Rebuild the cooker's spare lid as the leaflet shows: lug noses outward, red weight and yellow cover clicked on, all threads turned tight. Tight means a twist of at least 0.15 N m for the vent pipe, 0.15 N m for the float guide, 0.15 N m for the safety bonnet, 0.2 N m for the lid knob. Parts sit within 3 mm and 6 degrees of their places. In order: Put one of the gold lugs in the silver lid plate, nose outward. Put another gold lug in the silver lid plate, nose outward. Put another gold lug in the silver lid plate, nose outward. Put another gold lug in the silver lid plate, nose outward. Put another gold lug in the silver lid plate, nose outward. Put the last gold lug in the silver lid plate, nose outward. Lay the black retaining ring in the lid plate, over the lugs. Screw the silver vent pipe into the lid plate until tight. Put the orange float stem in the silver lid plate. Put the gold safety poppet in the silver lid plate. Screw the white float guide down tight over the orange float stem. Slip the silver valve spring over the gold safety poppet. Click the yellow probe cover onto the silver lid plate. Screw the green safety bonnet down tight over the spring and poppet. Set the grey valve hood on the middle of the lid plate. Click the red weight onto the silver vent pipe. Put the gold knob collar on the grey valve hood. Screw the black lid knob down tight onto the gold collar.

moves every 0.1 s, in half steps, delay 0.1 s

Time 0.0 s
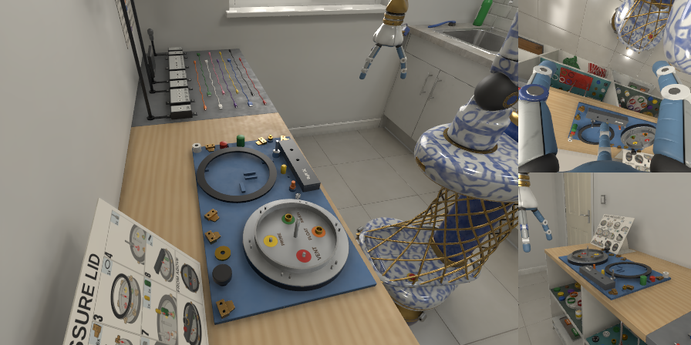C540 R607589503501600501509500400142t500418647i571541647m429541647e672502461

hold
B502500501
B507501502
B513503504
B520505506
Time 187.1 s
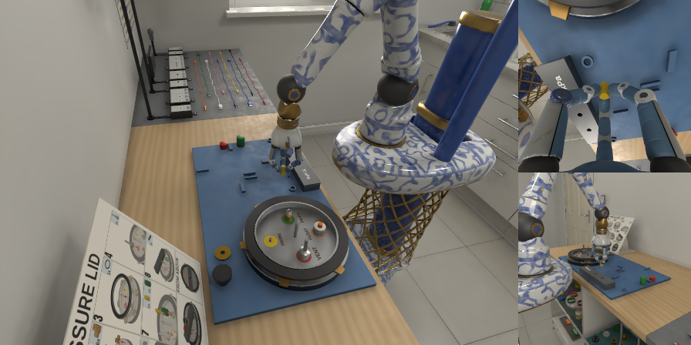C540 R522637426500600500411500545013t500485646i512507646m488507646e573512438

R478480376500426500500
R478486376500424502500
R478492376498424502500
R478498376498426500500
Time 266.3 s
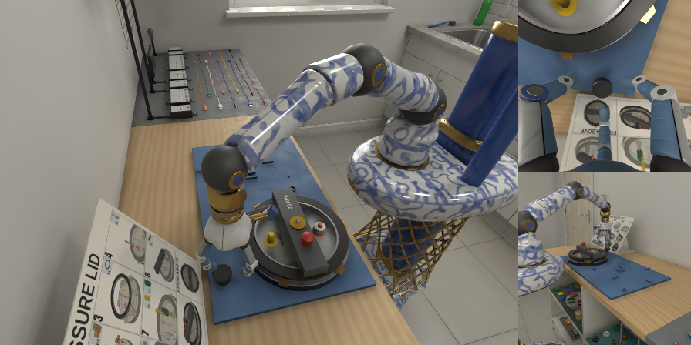C540 R488634343500600500483500401066t500450647i532518646m468519647e550549392

R478522500500480502500t500512500
R486518501500486502500t500502499i496498499m504498499
R492512501498492502500t500508498i488493496m512493496
Rt500504500i500500501m500500501
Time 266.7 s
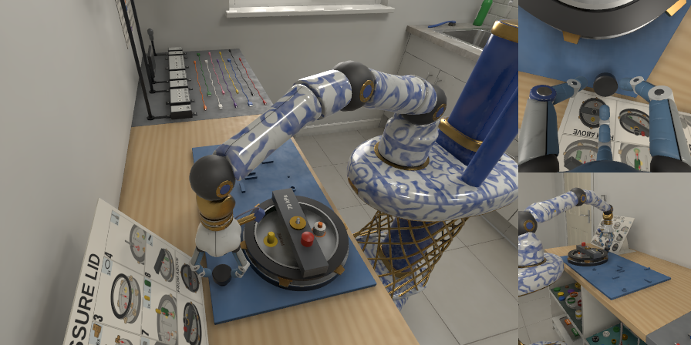C540 R483639343500600500500500400052t500462646i528516646m472516646e546556391

R500502500500500500500t500509499i493496498m507496498
R500500500t500501501i506504502m494503502
hold
hold
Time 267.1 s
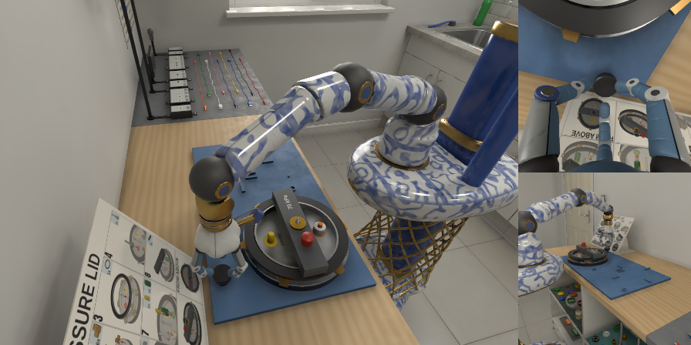C540 R483640343500600500500500400042t500469646i524514646m476514646e546557391

hold
R500502500m499501500
R500506498
R500510498
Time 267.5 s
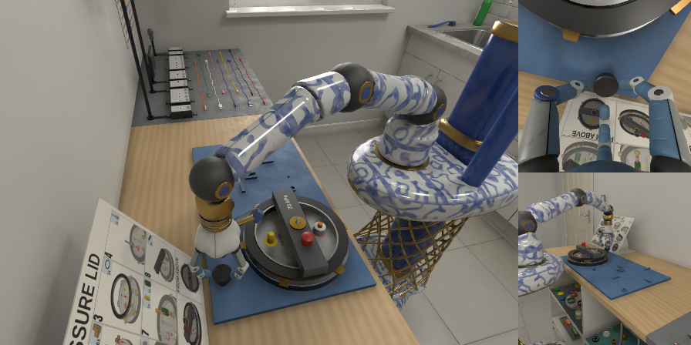C540 R483640343500600500500500400049t500467647i528517647m472516647e546557391

R500518498
R500524500
R500522500
R500518500
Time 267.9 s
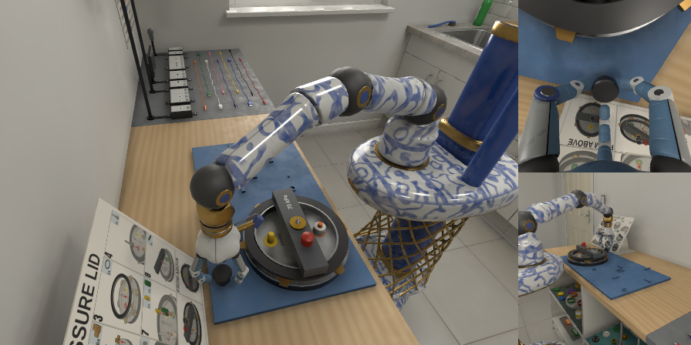C540 R483644343500600500500500400050t500467647i528517647m471517647e545559390

R500510500
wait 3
R500500500
hold
R500500498
hold
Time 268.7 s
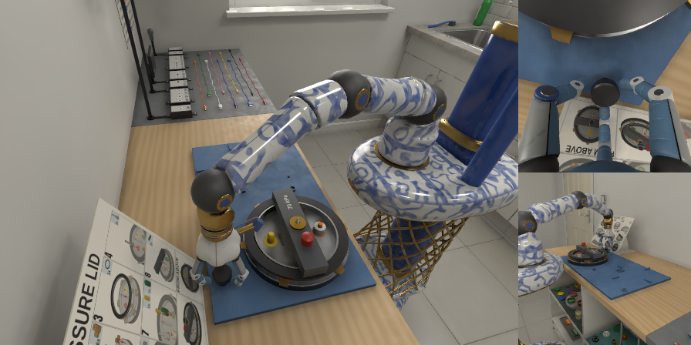C540 R483646343500600500500500400050t500467647i528517647m471517647e545560390

R500500500
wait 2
Rt500505500i496497500m504497500
hold
Rt500505500i496497500m504497500
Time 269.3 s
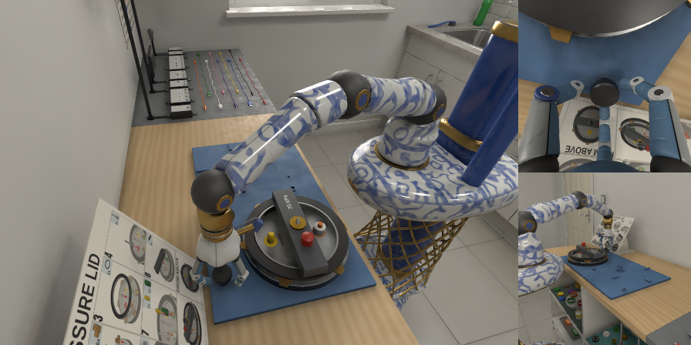C540 R483646343500600500500500400048t500468647i528516647m472516647e545560390

Rt500501500i496498500m505498500
Ri500500499m505498500
Rt500503499i497498499m503499499
Rt500508498i491495497m507496497
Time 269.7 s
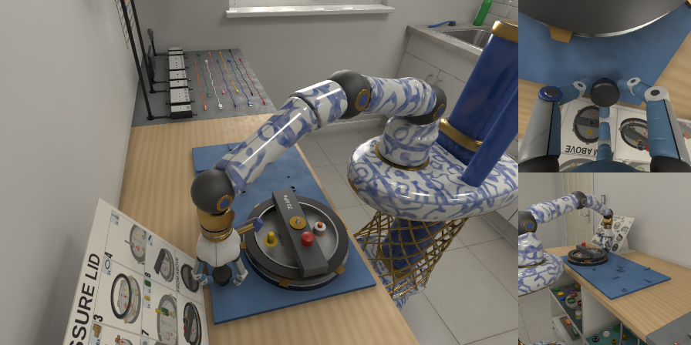C540 R483646343500600500500500400041t500471647i525515647m476514647e545560390

Rt500511496i487493495m510494495
R500494500i488493496
R500484500t500509497
R506474503500496500500
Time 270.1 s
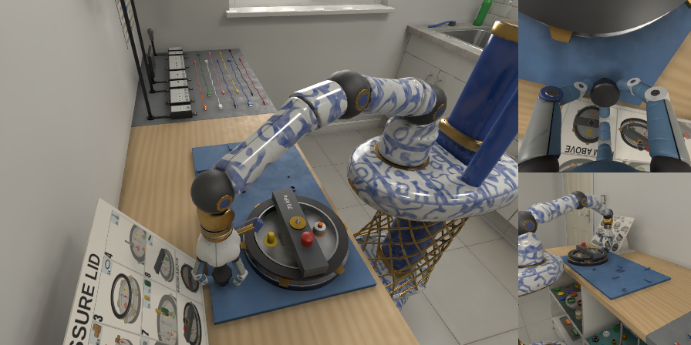C540 R483646343500600500500500400039t500473646i524515646m477513646e545560390

R513468508500486500500
R525462517500468500500
R540456526500448500500t500509497i488492495m511494496
R561454536500428500500
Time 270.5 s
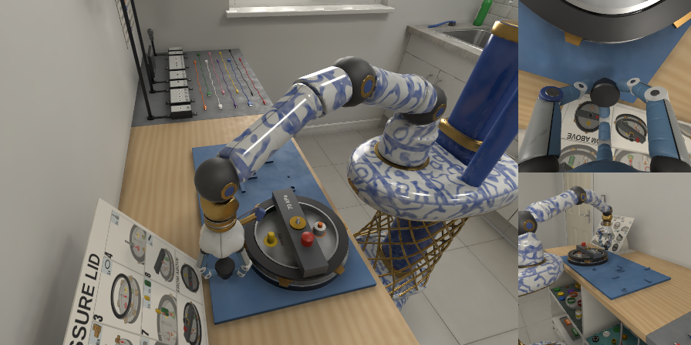C540 R485640344500600500512500401039t500473647i524514647m477513646e547552393

R574452548502408500500t500511496i487491494m512493495
R586452554502394500500t500512496i485491494m513492494
R591454556502388498500t500512495i484490493m514491493
R591460556502388498500
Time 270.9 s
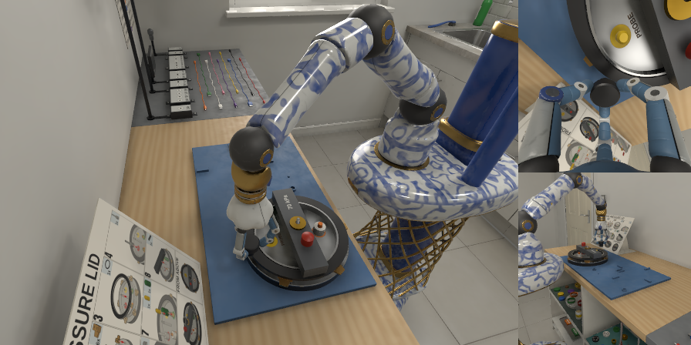C540 R498631352499600500562500421039t500473646i524514646m477513646e554532405

R587464555502390498500m514492494
R580470551502398498500
R567478543500416498500
R549488531500438498500
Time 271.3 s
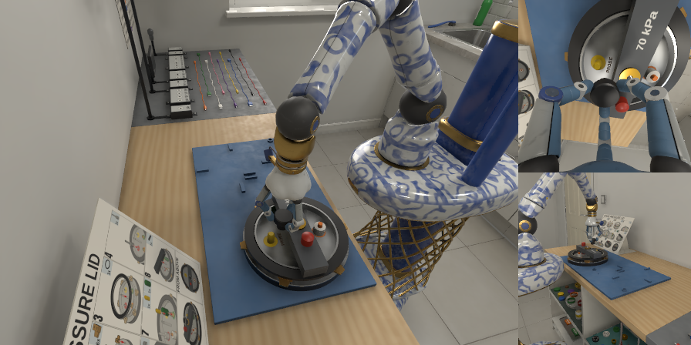C540 R519622365499600500600501500038t500473646i524514646m477513646e565518419

R531498520502460498500
R517504509503478496500
R506504503500490498500
R500500502500498498500
